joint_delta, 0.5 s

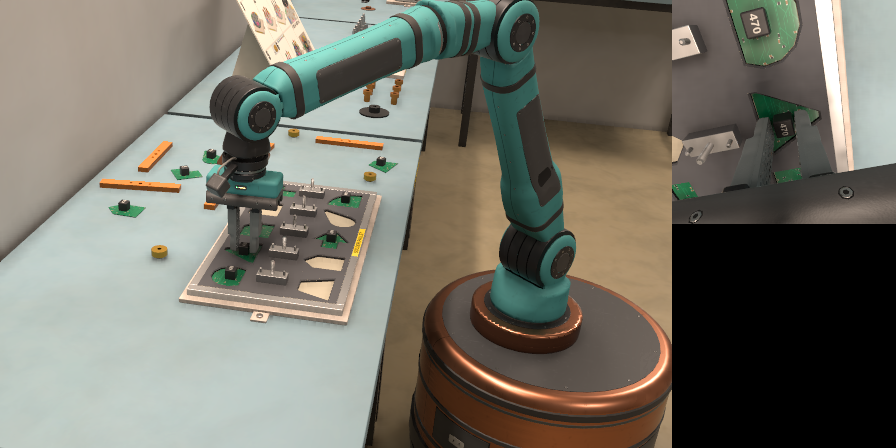R joints -43 21 81 0 78 138, 650 542 35, 0 0 -100, 100 -9 0, 20. Camera 462 1683 647, 4 -90 -44, -100 -7 6

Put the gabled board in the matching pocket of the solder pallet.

R504499484500517495514
